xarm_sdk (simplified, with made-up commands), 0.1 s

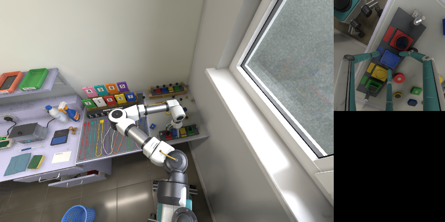R 56 -520 27, 0 -1 -100, 31 -95 1, 68, tips 0 -40 200, 34 20 199, -35 20 199. Base. Head -84 56. Camera 81 -80 997, 6 -55 -83, -99 -11 0
arm.set_servo_cartesian([55.9, -520.2, 27.4, 179.6, 0.1, 18.3])
arm.set_gripper_position(328)
arm.move_thumb(0.0, -40.4, 199.7)
arm.move_index(34.5, 20.4, 199.2)
arm.move_middle(-34.7, 20.2, 199.2)
base.move(0.0, 0.0, 0.0)
head.move(-83.8, 56.0)

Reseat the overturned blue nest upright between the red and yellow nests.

arm.set_servo_cartesian([55.8, -520.8, 38.8, 179.6, 0.1, 18.3])
arm.set_gripper_position(343)
arm.move_thumb(0.0, -40.0, 199.3)
arm.move_index(36.7, 21.4, 199.4)
arm.move_middle(-37.0, 20.8, 199.3)
head.move(-83.7, 56.0)
